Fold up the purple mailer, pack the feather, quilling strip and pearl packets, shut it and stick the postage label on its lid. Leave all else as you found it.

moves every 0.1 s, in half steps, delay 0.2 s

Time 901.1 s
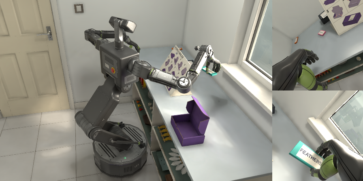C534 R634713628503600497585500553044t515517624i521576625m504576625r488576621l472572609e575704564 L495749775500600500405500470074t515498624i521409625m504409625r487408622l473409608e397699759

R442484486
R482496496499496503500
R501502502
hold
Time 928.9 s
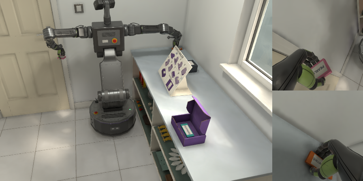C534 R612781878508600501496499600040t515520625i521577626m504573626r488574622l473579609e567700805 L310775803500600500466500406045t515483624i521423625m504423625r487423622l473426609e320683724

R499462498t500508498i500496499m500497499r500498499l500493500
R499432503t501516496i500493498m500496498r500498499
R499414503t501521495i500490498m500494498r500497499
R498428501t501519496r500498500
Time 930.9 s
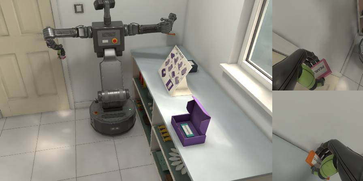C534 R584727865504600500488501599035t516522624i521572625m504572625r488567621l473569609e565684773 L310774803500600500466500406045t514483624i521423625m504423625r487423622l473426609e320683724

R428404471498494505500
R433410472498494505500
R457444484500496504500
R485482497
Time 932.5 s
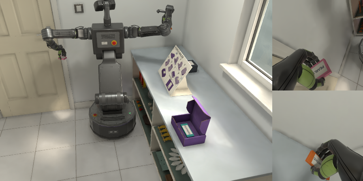C534 R571702832500600500491500600035t515522624i521572625m504571625r488567621l473569609e561679745 L314774799500600500458500409045t514483624i521423625m504423625r487423622l473426609e318683720

B445507456
B446507456
B448507457
B452506460
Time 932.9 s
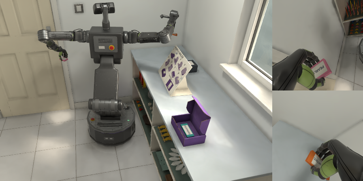C534 R579702789500600500504500600035t515522624i521572625m504571625r488567621l473569609e557679706 L319774790500600500446500416045t514483624i521423625m504423625r487423622l473426609e313683713

Lt502480496 B457505465
B464504471
B473503478
B482502486
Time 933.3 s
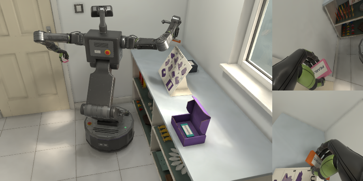C534 R580702752500600500516500599035t515522624i521572625m504571625r488567621l473569609e549679670 L322774783500600500437500422045t515483624i521423625m504423625r487423622l473426609e306683707

Rt498519495 B491501493
B494497494
B488491488
B478484478
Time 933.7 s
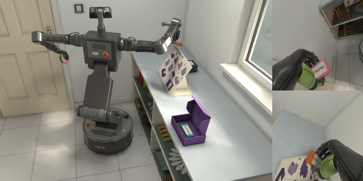C534 R579701739500600500519500598034t515522624i521572625m504571625r488567621l473569609e545679656 L323775781500600500434500425045t515483624i521423625m504423625r487423622l473426609e304683705

B467478468
B458473459
R501498490 B452469454
B448467450
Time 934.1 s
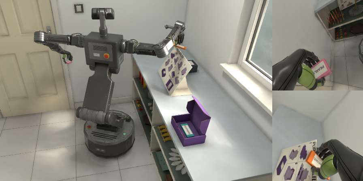C534 R587702716500600499527501596034t514522624i521572625m504572625r487567621l473569609e545679639 L335775777500600500428500430045t515483624i521423625m504423625r487423622l473426609e308683702

B447467449
B448468450
B452470453
B458473458
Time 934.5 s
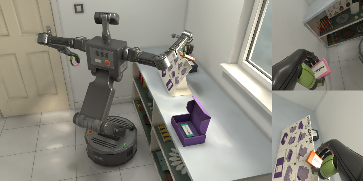C534 R595702665500600500541500591034t514522624i521572625m504572625r487567621l473569609e542679597 L356774765500600500419500442045t515483624i521423625m504423625r487423622l473426609e318683696

B465477466
B474483475
B485490485
B494496494
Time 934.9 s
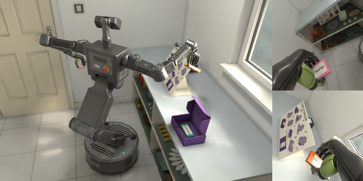C534 R596702626500600500552500585034t514522624i521572625m504572625r487567621l473569609e535679563 L370774753500600501412500452045t515483624i521423625m504423625r487423622l473426609e325683690

B495493493
B488485484
Rt500518496i500491499r500496498 B480475473
B472466465
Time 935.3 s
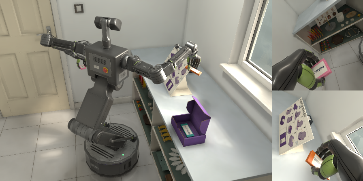C534 R596701619500600499554501584034t514522624i521572625m504572625r487567621l473569609e533679554 L374775753500600500411500455045t515483624i521423625m504423625r487423622l473426609e327683688

B466459458
Rt500518496r501497499 B461455453
Rt500517496i500492498m501494498r501498499 B459453450
Rt500516496i500493498 B460453449
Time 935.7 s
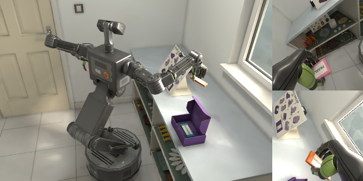C534 R598702580500600500564500577035t515522624i521572626m504571625r487567621l473569609e528680528 L393774739500600500406500465045t515483624i521423625m504423625r487423622l473426609e337683682

B461455450
B464459455
Rt500518496i500491499m500493498 B469464461
Rt501519496 B476471469
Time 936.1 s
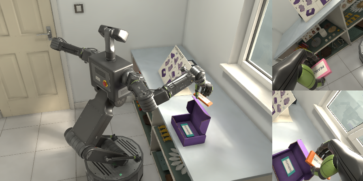C534 R593702531500600500575500566035t514522624i521572625m505572625r488567620l473569609e515679490 L415774720500600500402500480045t515483624i521423625m504423625r487423622l473426609e351683672

B483479478
Rt501518496 B491489489
Rt500517496i500492498r500498500 B497494494
Rt500516496m500494498 B497490490
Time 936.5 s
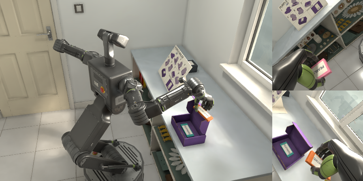C534 R587702504500600500580500560035t515522624i521572626m504572625r488567620l473569609e505679467 L426774707500600501401500489045t515483624i521423625m504423625r487423622l473426609e359683665

Rt500515496i500493498 B492478481
Rt500515497 B486466471
Rt500517496i500492499 B482456462
Rt500518496i499491499m500493498 B479449455
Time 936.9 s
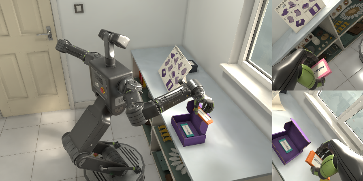C534 R585701495500600499583501556035t515522624i521572625m504572625r488567621l473569609e502679460 L433776704500600499400500493045t515483624i521423625m504423625r487423622l473426609e364683662

Rt501519496r500497499 B477445451
Ri500491498 B476444449
Rt500518496 B476444450
Rt500516496r500498499 B477447452
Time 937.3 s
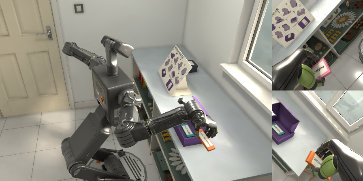C534 R577702450500600500590500544035t515522624i520572626m504572625r488567621l473569609e491680432 L455774679500600500400500507045t515483624i521423625m504423625r487423622l473426609e380683650

Rt500515496i500492498 B480452457
Rm501494498 B483459464
Ri500493499r500499500 B487468472
Rt500518496i500492499m500494498 B492480482
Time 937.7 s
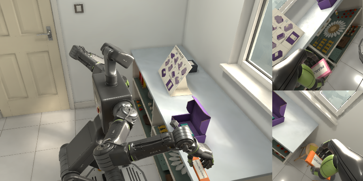C534 R562702410500600500595500531035t515522624i521572625m504571625r488567620l473569609e473679403 L474774654500600501402500521045t515483624i521423625m504423625r487423622l473426609e396683636

Rt500519496m500493498r500498500 B497492492
Ri499491498
hold
Rt500517496r500497499
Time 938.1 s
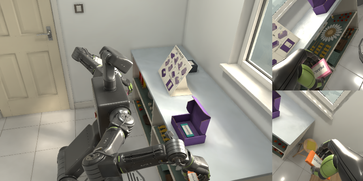C534 R556702398500600500596500526035t515522624i521572626m504572625r488567621l473569609e465679392 L479774646500600500403500526045t515483624i521423625m504423625r487423622l473426609e403684629

hold
hold
hold
Rt500516496i500492498
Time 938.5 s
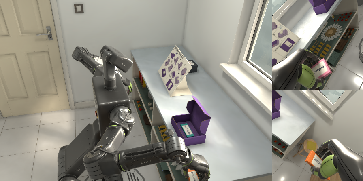C534 R556701398500600500596500527035t515522624i520572625m504571625r487567621l473569609e465679393 L479774646500600500403500525045t515483624i521423625m504423625r487423622l473426609e402683629

hold
Rt500517496
R506502506t500518496 L505498502
R534522538t500519496i500491499 L540484510500496500500
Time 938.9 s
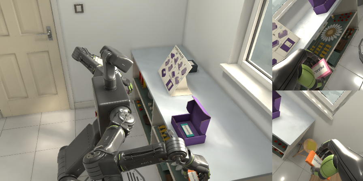C534 R556701398500600500596500526035t515522624i521572625m504571625r487567621l473569609e466679393 L479775646500600500403500525045t515483624i521423625m504423625r487423622l473426609e402683629

R569544578 L580468523500490500500
R588554600t500519495 L601462527500486500500
R589556606t500518496 L603462526500486500500
R579554605t500516496i500492498m500494498 L598464518500486500500
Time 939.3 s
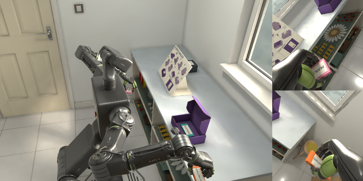C534 R566708410499600500596501527035t515522624i521572626m504571625r487567621l473569609e472679391 L491770649500600500402500521045t515483624i521423625m504423625r487423622l473426609e407682634

R569552606t500515497i500493499 L595464508500486500500
R556552608t500514497r501498499 L592466494500486500500
R545550612499502498500 L592470480502484499500
R530548618498502496500 L588476464502484499500
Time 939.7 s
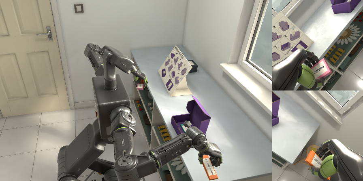C534 R583720433499600500596501527035t515522624i521572626m504571625r487567621l473569609e493684389 L512762652500600500401500510045t515483624i521423625m504423625r487423622l473426609e420683642

R514546622496502497500t500513497i500494498r500499500 L584480450500484500500
R497542624m500495498 L582482438503482501500
R484538627496500497500 L580482430503480501500
R473538631496500497500t500517496i500492499m500494498r500498499 L579480428502480499500
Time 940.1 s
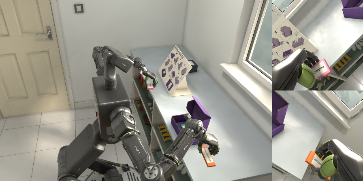C534 R588731459500600498597501525035t515522624i521572625m504571625r488567621l473569609e517703395 L531757644499600501400499498045t515483624i521423625m504423625r487423622l473426609e432691648

R465538633495502498500t500518496i500491499m501493498e595562596 L578482426504482498500
R466538634t500520495i500490498m501492498l500499500 L577482424504482498500e614572496
R468534635497500499500 L575482428503482501500e616558488
R470532634497500499500 L548488454503488501500
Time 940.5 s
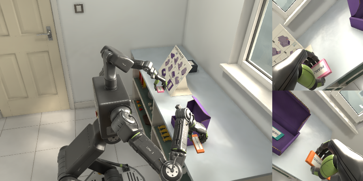C534 R583740488501600495597500524035t515522624i521572626m504572625r488567620l473569609e538719412 L549753627500600503401500484045t515483624i521423625m504423625r487423622l473426609e451708652

R475532634497500499500e559514632 L515494481
R476528638497500499500e554484625
R483526637498500496500e540484629
R493524638e520500635
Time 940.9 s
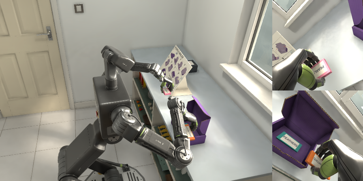C534 R578748518501600493597501523035t515522624i521572625m505571625r488567620l472568609e554727441 L558752619499600504403500477045t515483624i521423625m504423625r487423622l473426609e468716649

R500520632e506504629
R502510583e500498580
R501502527
hold
